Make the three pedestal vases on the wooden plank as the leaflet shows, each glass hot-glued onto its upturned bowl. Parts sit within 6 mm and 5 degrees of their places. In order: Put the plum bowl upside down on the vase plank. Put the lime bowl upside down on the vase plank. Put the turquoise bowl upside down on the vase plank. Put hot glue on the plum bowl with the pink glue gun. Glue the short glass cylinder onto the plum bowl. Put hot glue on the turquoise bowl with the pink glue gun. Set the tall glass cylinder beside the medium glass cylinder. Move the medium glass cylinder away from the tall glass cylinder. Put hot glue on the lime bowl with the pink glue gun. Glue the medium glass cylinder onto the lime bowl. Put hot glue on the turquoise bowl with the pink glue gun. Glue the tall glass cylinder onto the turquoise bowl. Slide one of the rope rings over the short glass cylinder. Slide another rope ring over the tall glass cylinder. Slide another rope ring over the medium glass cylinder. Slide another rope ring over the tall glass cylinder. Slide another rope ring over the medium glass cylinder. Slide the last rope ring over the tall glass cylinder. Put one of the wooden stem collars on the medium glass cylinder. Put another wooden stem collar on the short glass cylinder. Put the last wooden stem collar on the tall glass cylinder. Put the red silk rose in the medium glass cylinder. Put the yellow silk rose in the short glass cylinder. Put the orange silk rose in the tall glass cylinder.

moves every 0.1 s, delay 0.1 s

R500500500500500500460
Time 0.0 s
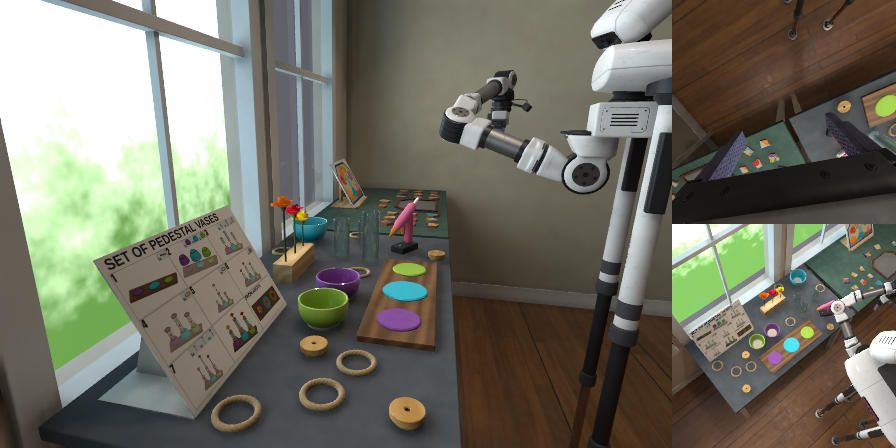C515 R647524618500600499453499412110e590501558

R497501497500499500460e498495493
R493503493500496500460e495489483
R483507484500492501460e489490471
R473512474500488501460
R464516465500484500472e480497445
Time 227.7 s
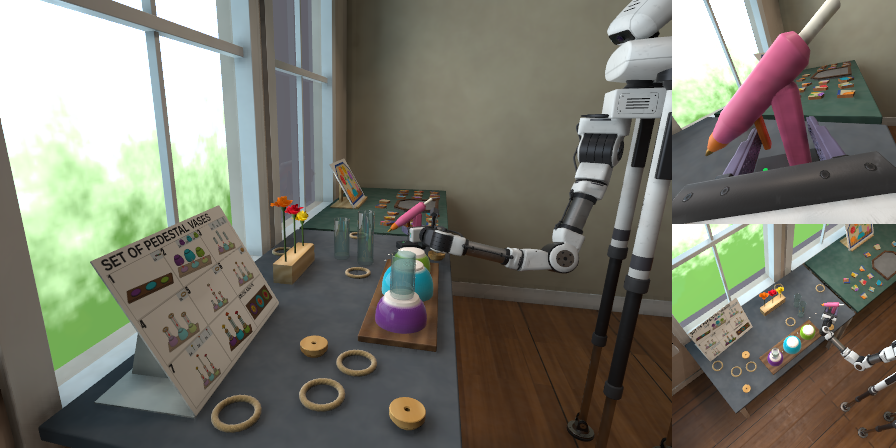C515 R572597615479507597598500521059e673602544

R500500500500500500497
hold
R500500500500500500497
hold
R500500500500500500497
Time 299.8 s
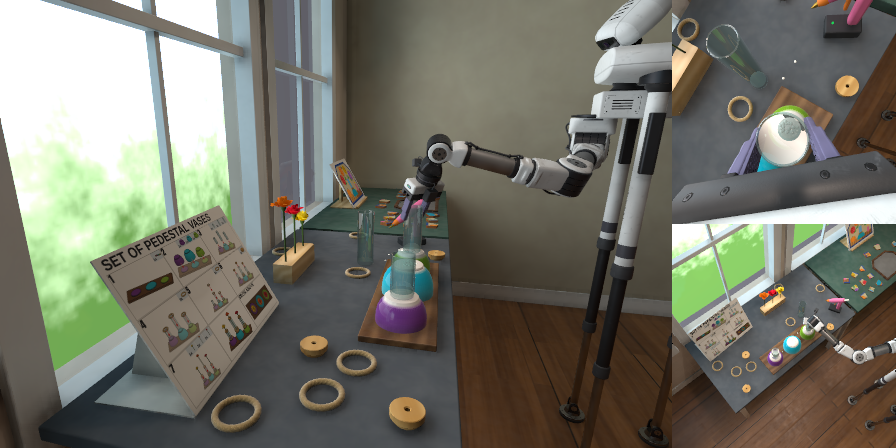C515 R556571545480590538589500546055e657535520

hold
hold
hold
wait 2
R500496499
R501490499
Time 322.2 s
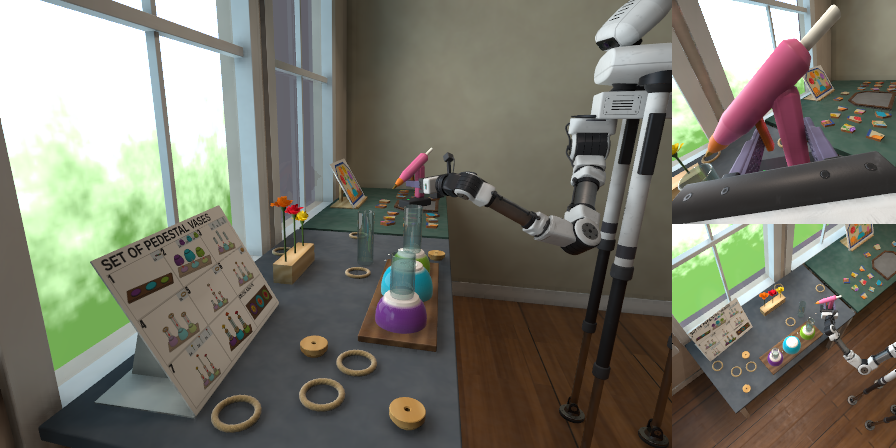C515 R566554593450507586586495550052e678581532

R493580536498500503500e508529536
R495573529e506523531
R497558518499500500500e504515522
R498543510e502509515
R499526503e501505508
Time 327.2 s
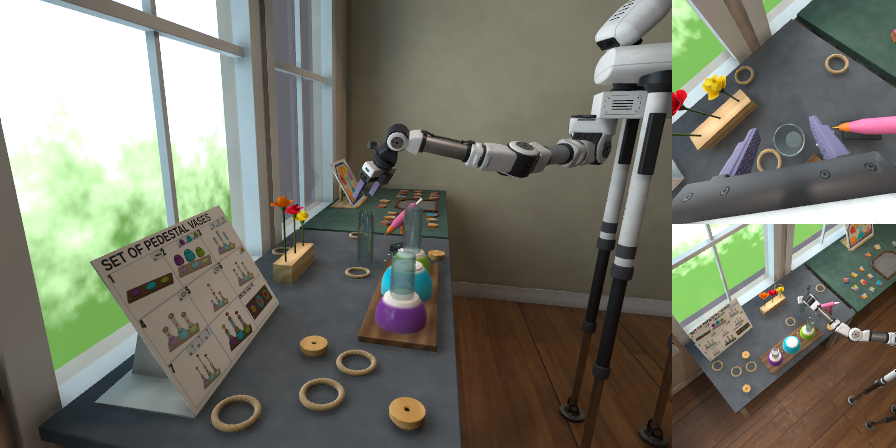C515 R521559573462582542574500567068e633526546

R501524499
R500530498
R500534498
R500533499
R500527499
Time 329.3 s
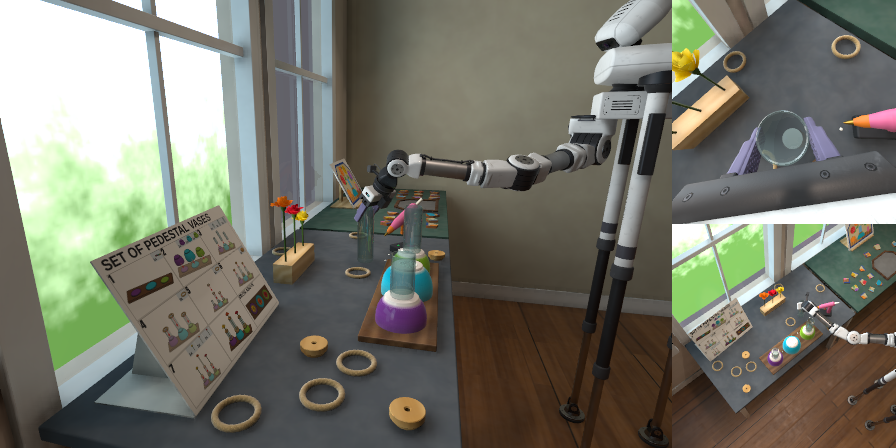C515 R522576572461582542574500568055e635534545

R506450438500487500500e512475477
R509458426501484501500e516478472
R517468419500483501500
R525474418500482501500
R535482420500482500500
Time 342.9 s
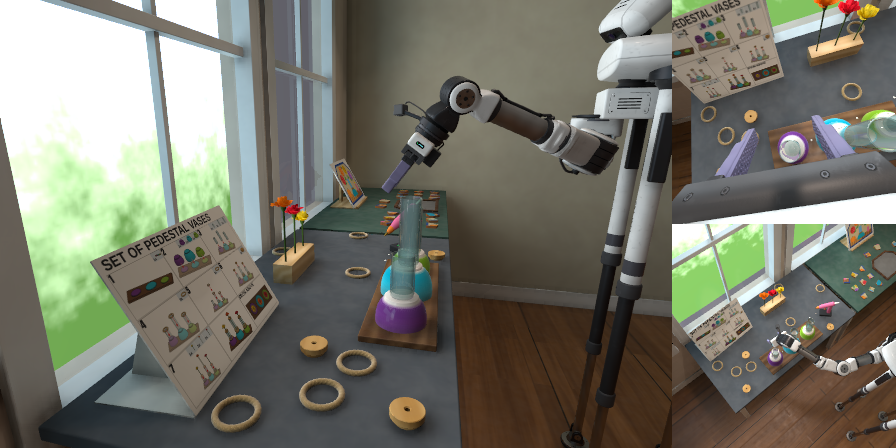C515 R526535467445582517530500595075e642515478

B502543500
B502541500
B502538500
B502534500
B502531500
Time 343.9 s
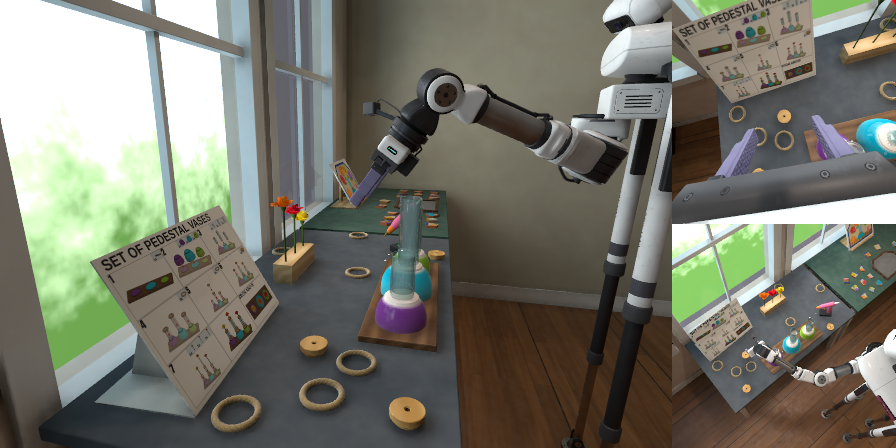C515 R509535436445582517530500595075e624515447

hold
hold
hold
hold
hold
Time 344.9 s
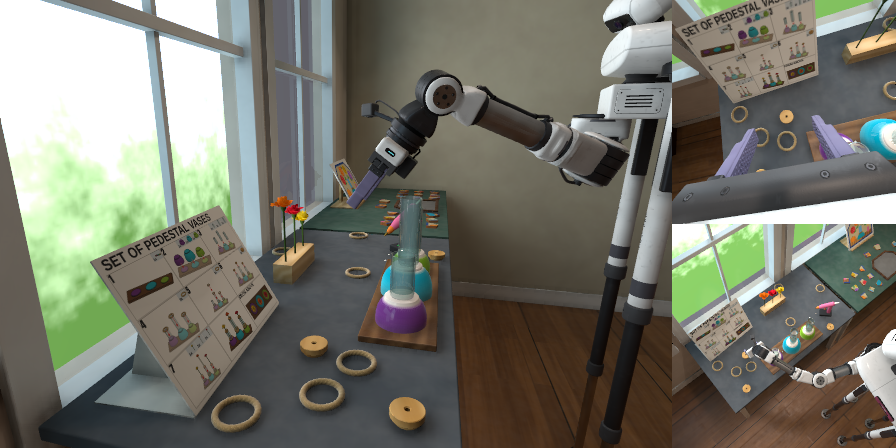C515 R508536435444581517530500595075e624516445

R499542495502498507500
R498554493503498509500e520542491
R498560492503498510500
R498562491503498510500
R497563492503497511500
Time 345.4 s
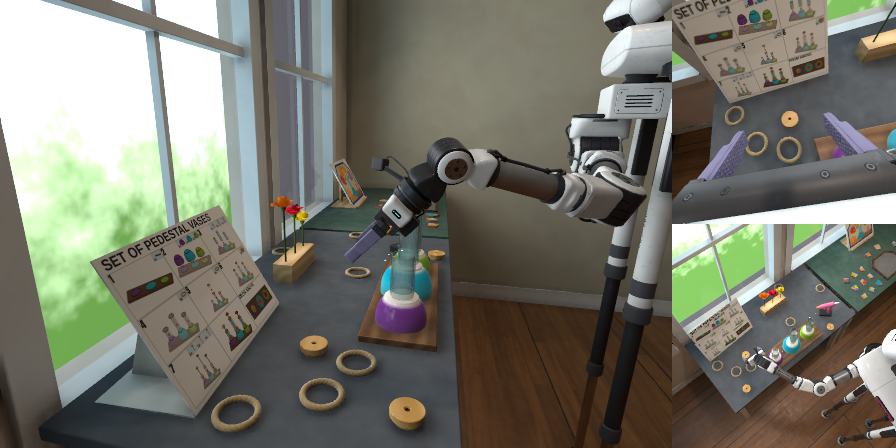C515 R507561432433572518527500596105e632534442

R497563491503497511500e514547508
R497561491503498511500e511543512
R498555491502498510500e506538514
R498548493502498508500e503532515
R499535495502498506500e500522512
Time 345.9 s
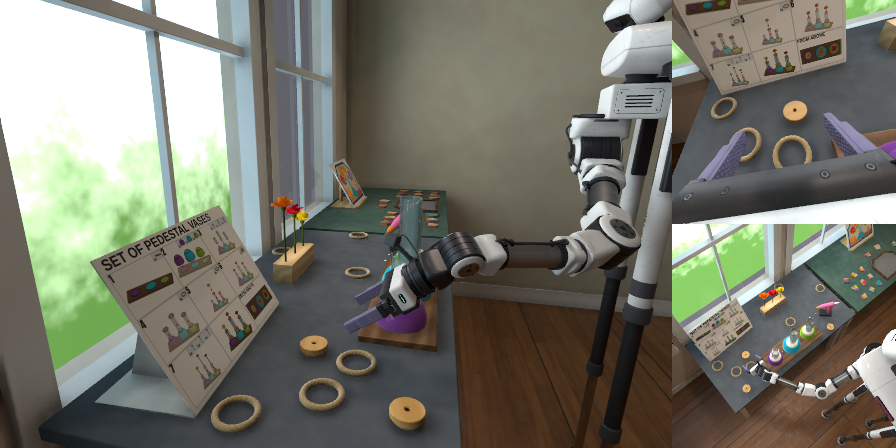C515 R506592428420557519523500597105e638558447

R499521497
R500509499500500502500
R500503500
hold
hold
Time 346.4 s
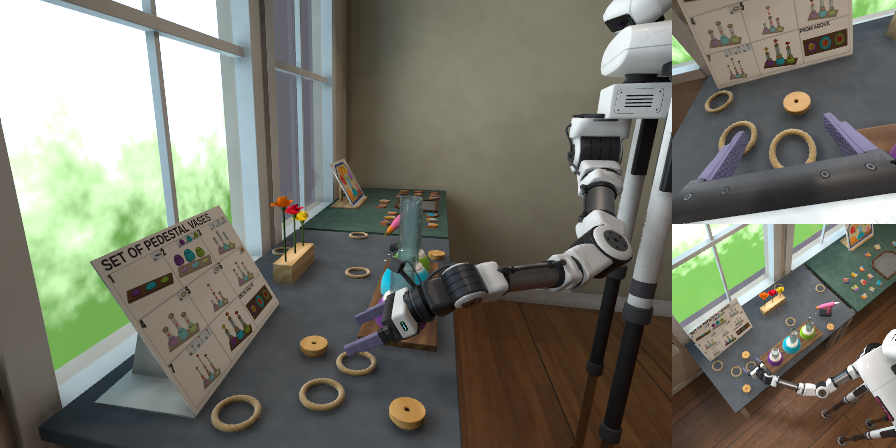C515 R506600427417553519522500598105e638565451

hold
hold
hold
R500499500
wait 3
R500503500
R501508500
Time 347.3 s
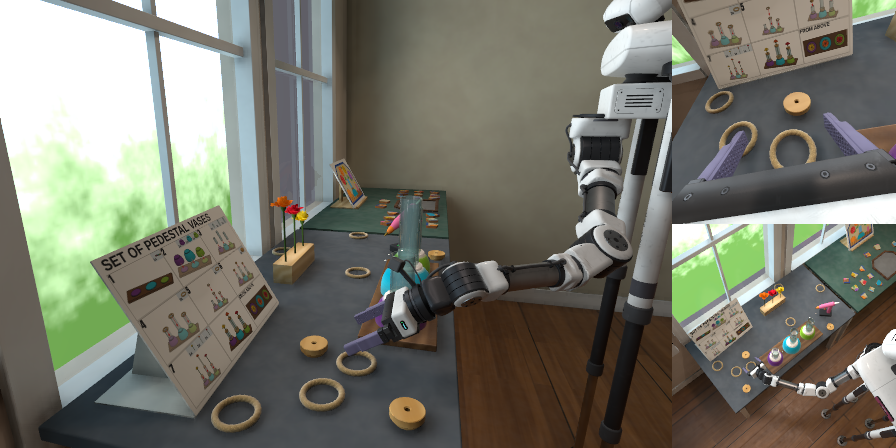C515 R506600427417553519522500597105e638565450

R501517500
R500523500
R500527500
R500526500
R500520500
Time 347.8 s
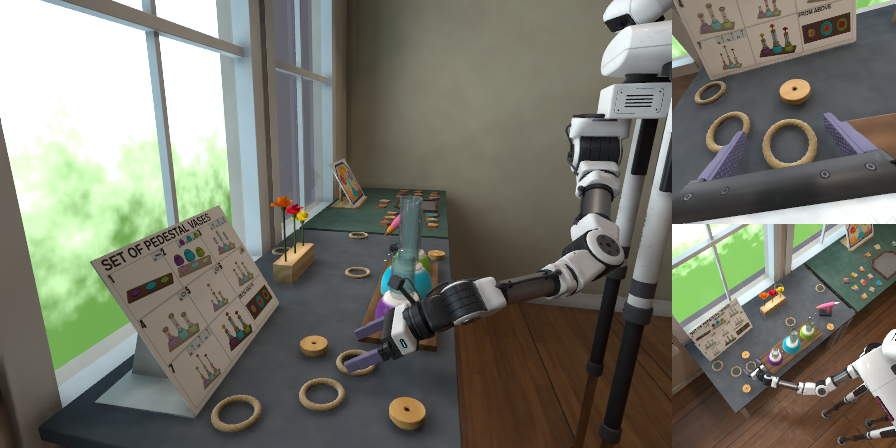C515 R506610427417553519522500597105e636568453

R500512500
hold
R500502500
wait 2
R500500500500500500460
R500500500500500500460
R500500500500500500460
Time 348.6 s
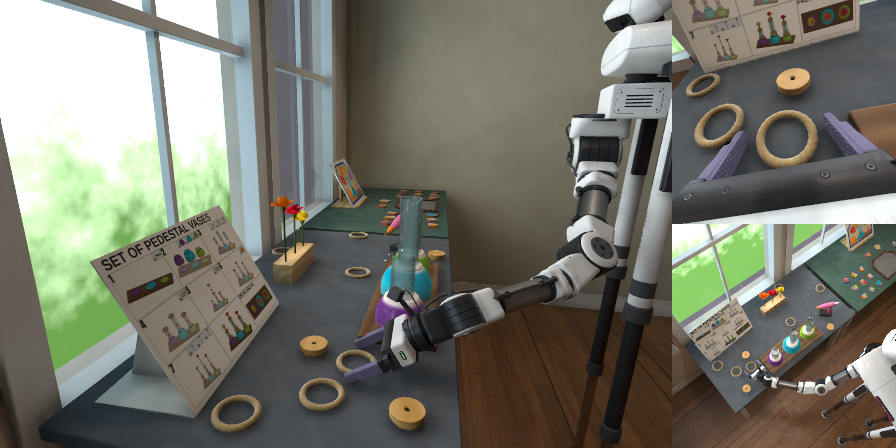C515 R506615427417553519522500597105e635570456

hold
R500500500500499500460
R500500500500500500460
R501500500500500500490
R500500500500500500490
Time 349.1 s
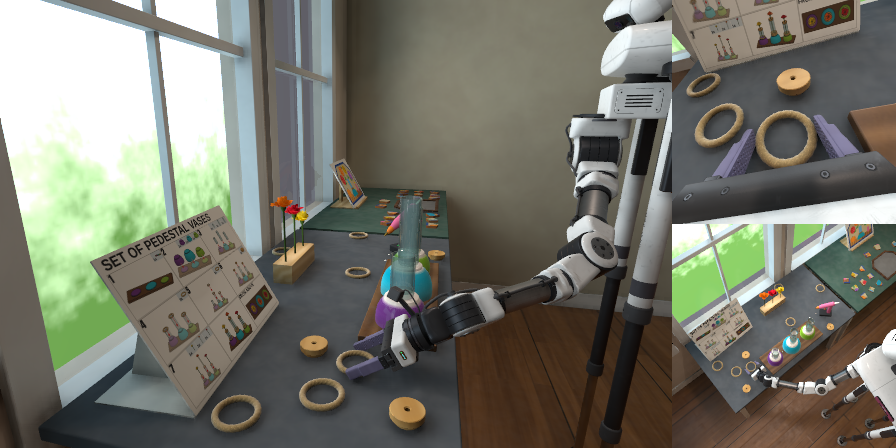C515 R506615427417553519522500598080e635570456

R500499500500500500490
R500495501
R500489501e504495493
R501477502500503499500
R503464504500507498500
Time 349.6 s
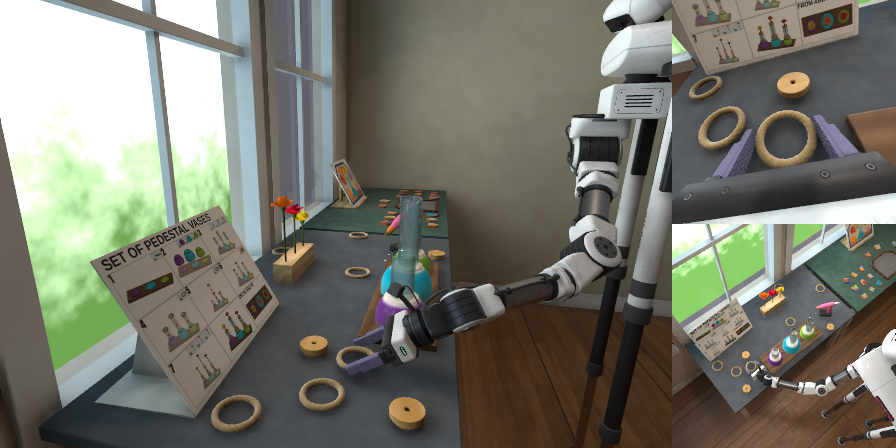C515 R506612428417553519522500598080e636569454

R507450508499513497500
R509441512498519497500
R513436517498524496500e489461485
R516435521498528495500e483455488
R522439527497530495500e486457491
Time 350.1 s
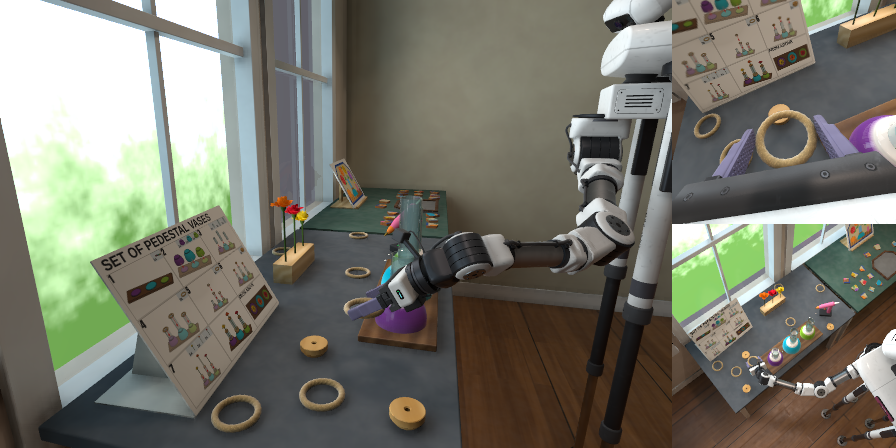C515 R511584433430558541550500587080e635556447

R528446534496530496500
R535459542496530496500
R540473547496530496500
R540488546496527497500e508498495
R536498541496523497500e509502496
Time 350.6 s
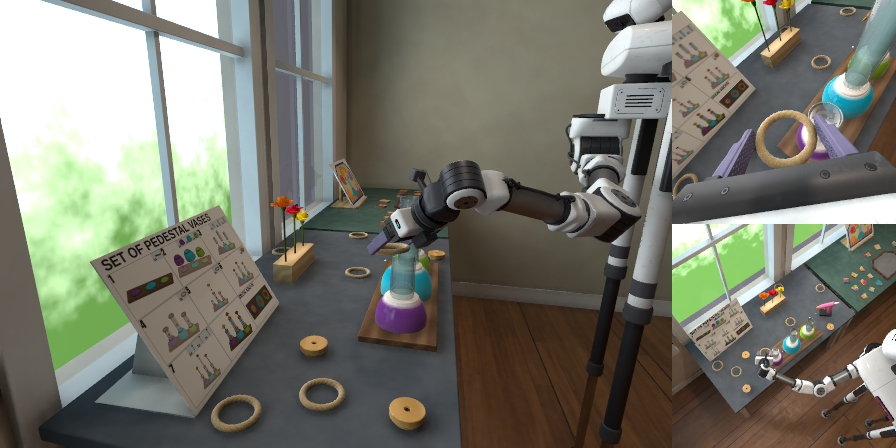C515 R527562453462566564587501550080e633543443

R527503530497517498500e505504498
R517505519499511499500e503504499
R508504509500506499500e500503501
Re499501501
hold
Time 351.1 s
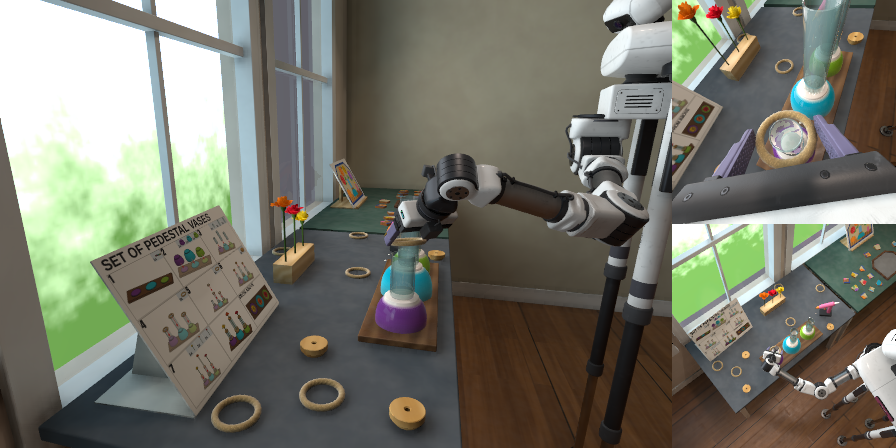C515 R537563464478569569595500530080e636544442

hold
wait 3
R499502503500500500505
R497505505
R496508507
R495510507
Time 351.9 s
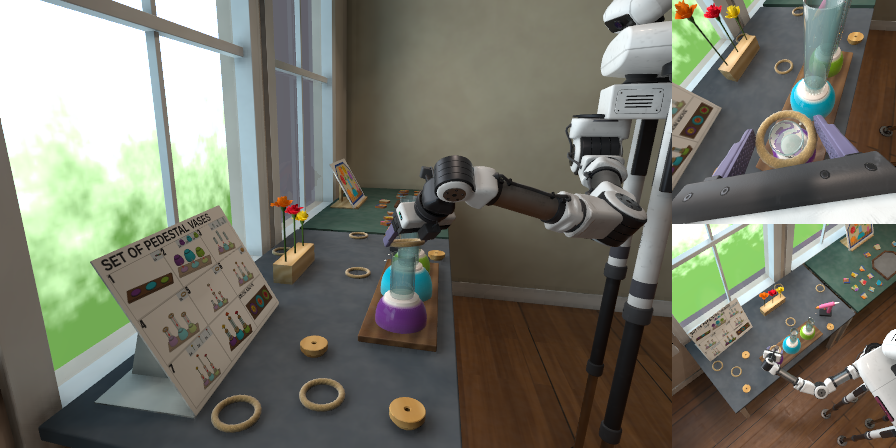C515 R536564465479569569595500530080e635545443

R497510505502500501500
R498508502503500501500
R500507499503500501500
R501506498503500501500
R501506496504500501500
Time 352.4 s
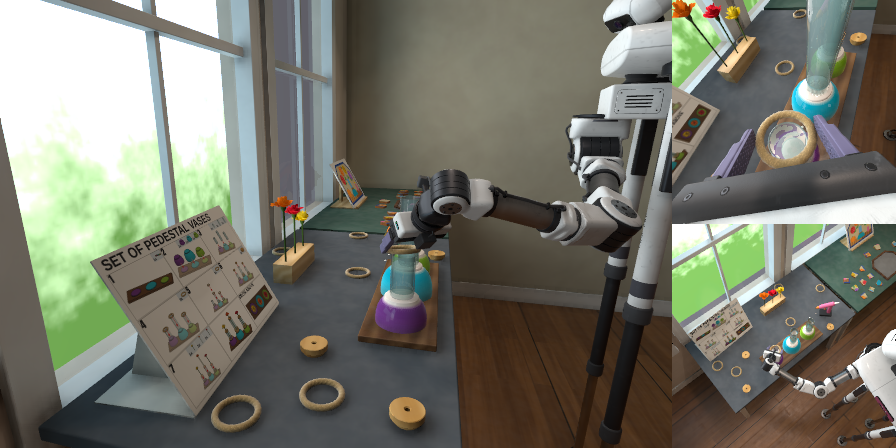C515 R535569467478567571596500530080e635548444

R501506496505500501500
R501507497505500502500
R500509498506500502500
R500514499507500502500
R500521501508500502500
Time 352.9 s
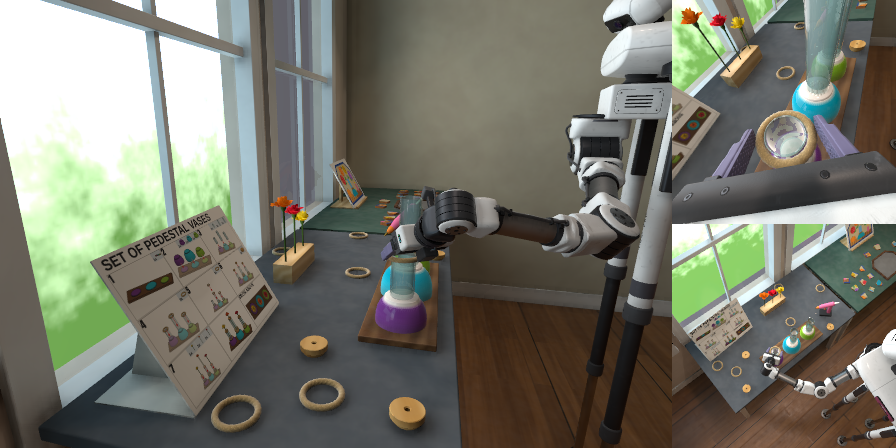C515 R536573466476559577596500529080e635552445

R500533501505499502500e503517506
R499540501502500501500e502515507
R500539500e500512507
R500532500500500500500
R500520500
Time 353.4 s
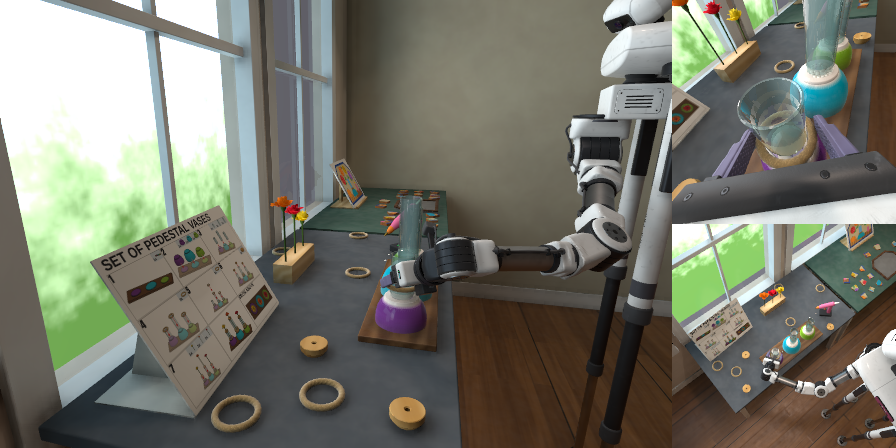C515 R536590466475553581596500530080e636560449

R500512500
R500505500
hold
hold
R500501500500500500517
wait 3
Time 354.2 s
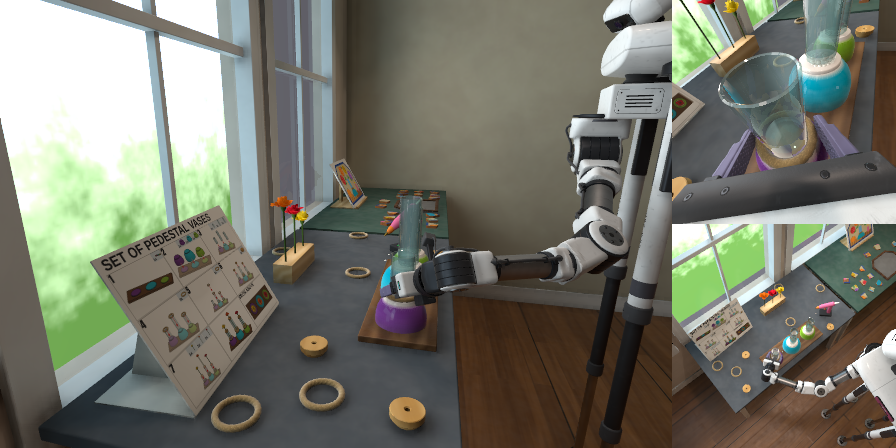C515 R536594466475553581595500530080e635562450

hold
hold
R501498498
R502496495
R503492488
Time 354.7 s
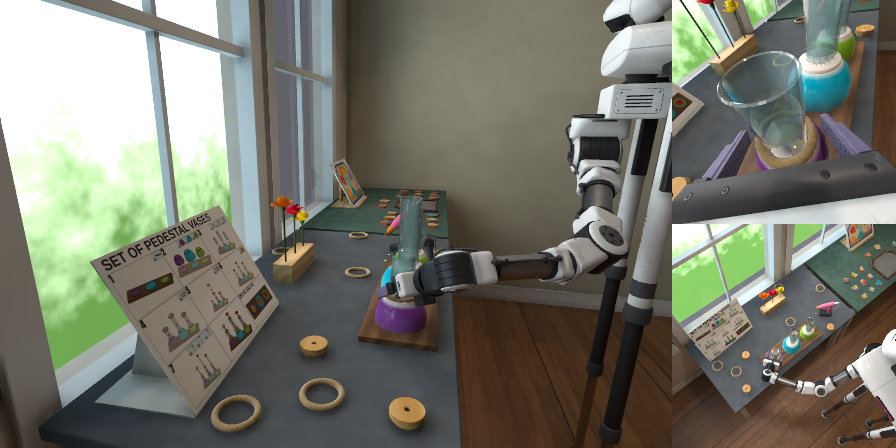C515 R536595466475553581595500530097e635562450

R505487481
R507484476
R508483475
R506485478
R504490485
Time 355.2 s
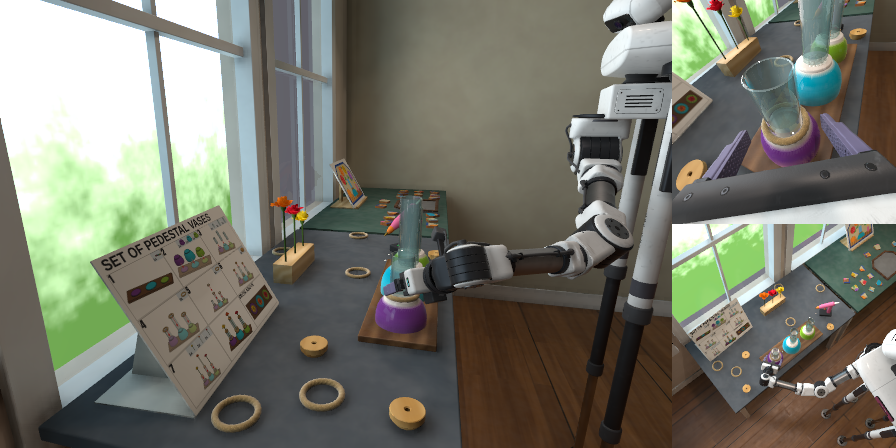C515 R539588456475553581595500530097e635557448

R502494492
hold
hold
hold
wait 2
B502503500
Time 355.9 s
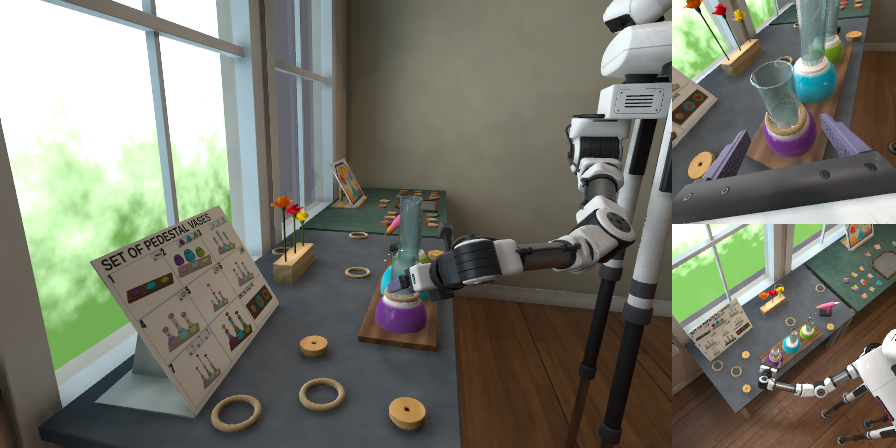C515 R540585452475553581595500530097e635555447

B506508500
B510515500
B514521500
B518527500
B522532501
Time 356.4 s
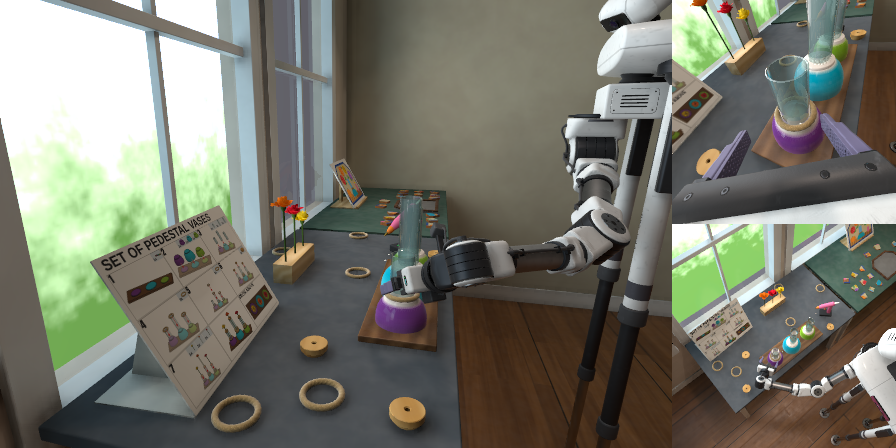C515 R534585449475553581595500530097e629555443

B524536501
B526538500
B528541500
B529543500
B530543501
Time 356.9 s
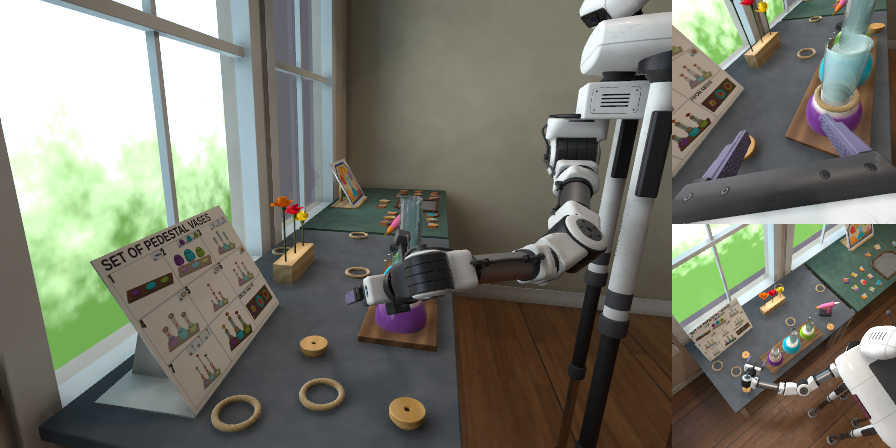C515 R515585437475553581595500530097e609555432

B529543501
B528542501
B527539500
B525536500
B522532500
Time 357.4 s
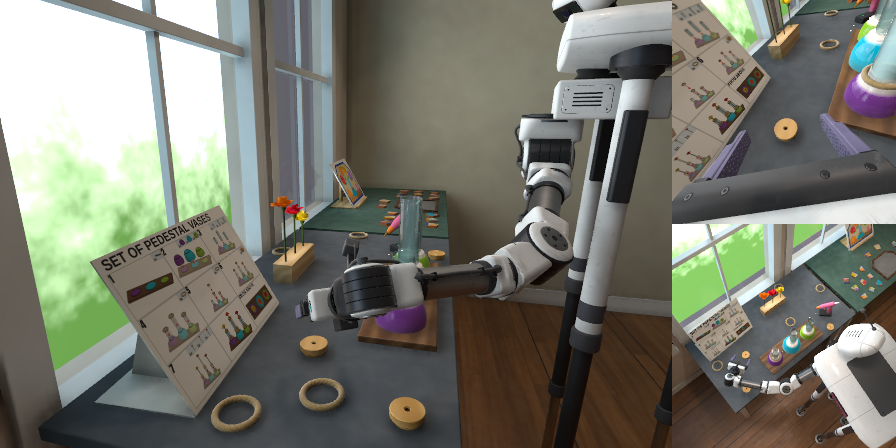C515 R492585424474553581595500530097e586555419

B519528500
B515522500
B511517500
B507511500
hold
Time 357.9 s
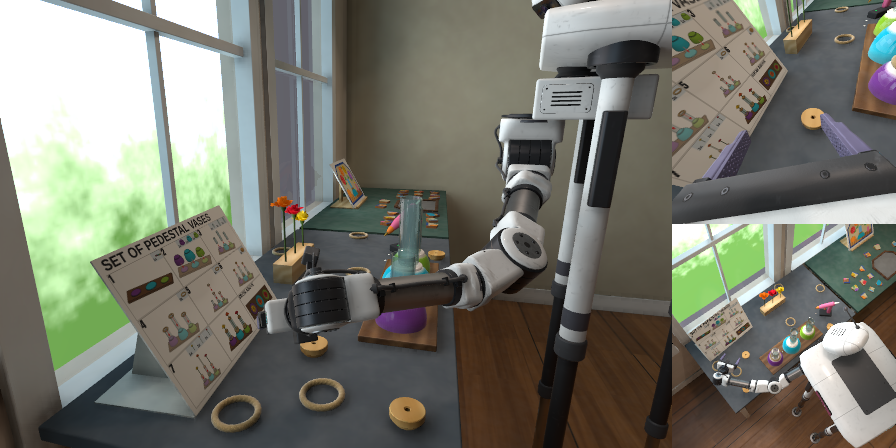C515 R477585415475553581595500530097e572555411

hold
hold
hold
hold
R503504500500500500508
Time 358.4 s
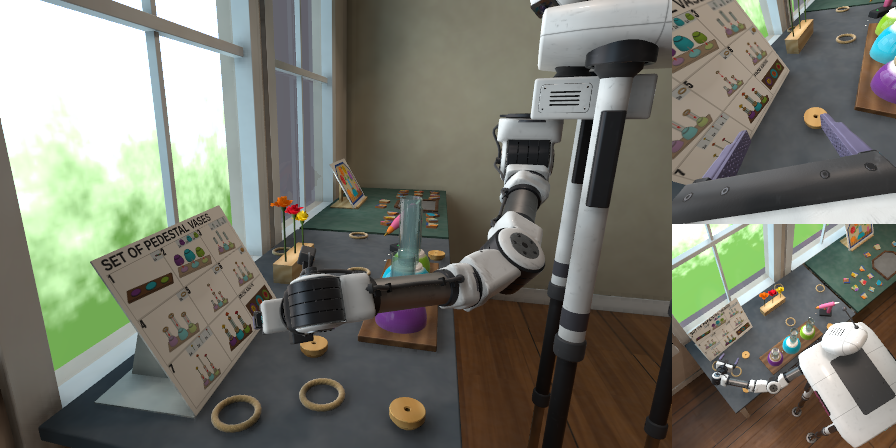C515 R476585415474553581595500530097e571555410

R508508499499500500500
R516516494497500499500
R522523487496500499500
R525527481496500498500
R525526479496500498500
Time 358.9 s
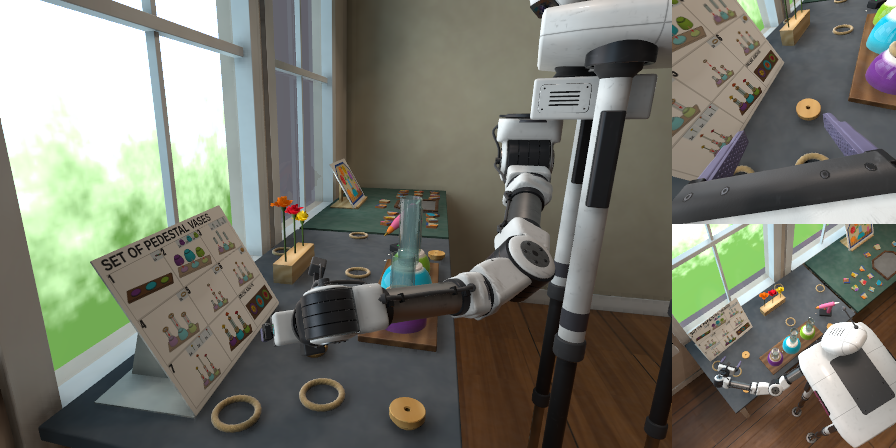C515 R482591412475556579595500530105e576558409

R519520483496500499500
R512513489
R505506495
hold
hold
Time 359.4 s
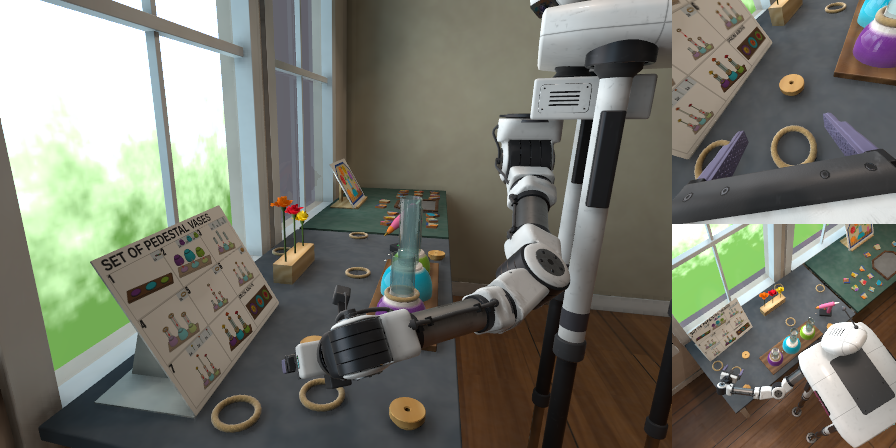C515 R490600405476560576595500530105e581561408

R500500500
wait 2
R500503500
R500508500
R501516500e498501501
R501523500
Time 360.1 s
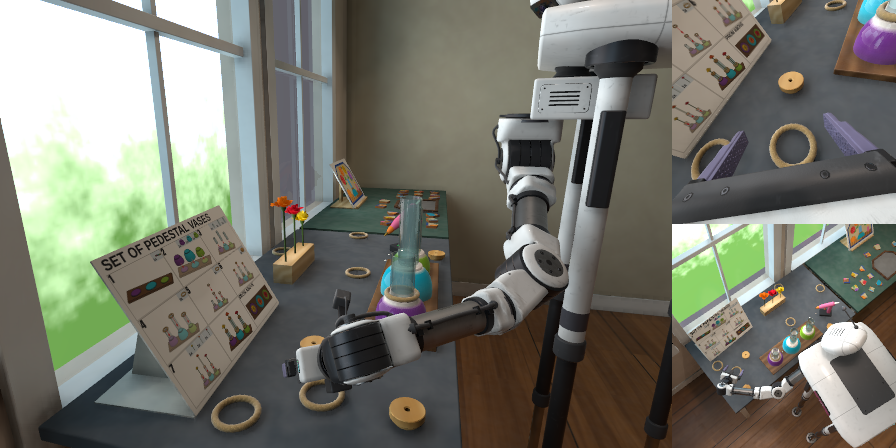C515 R490602405476560576595500530105e581561409

R501526500
R501526501
R501519500
R501512500
R500505500
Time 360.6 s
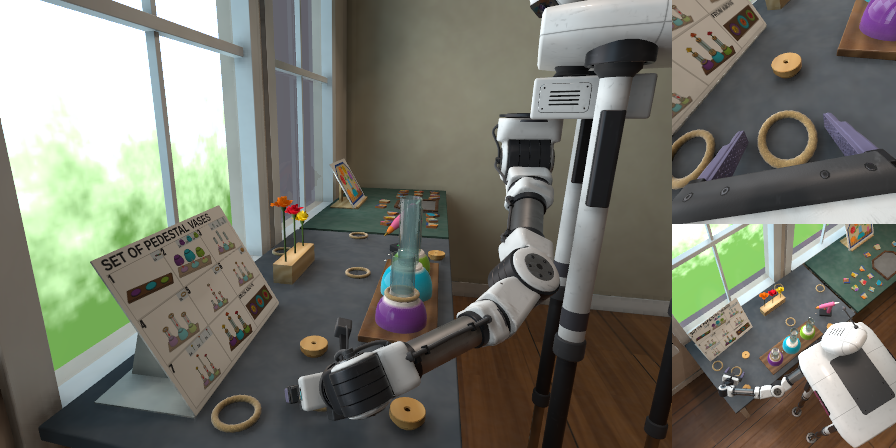C515 R491614405476560576595500530105e579564411

R500502500
hold
hold
R500501500499500500460
R500501500499500500460
R500501500500500500460
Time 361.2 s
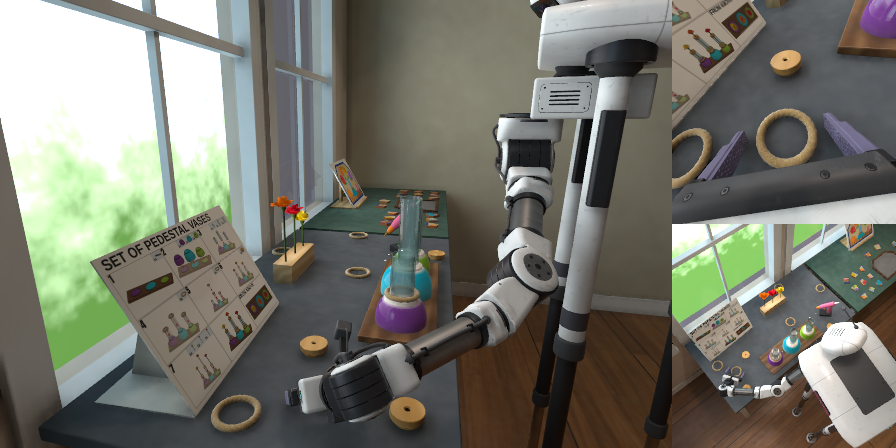C515 R491615405476560576595500530105e578564411

hold
R500501500500500500460
R499501500499500500460
R499501500499500500490
R500501500500500500490
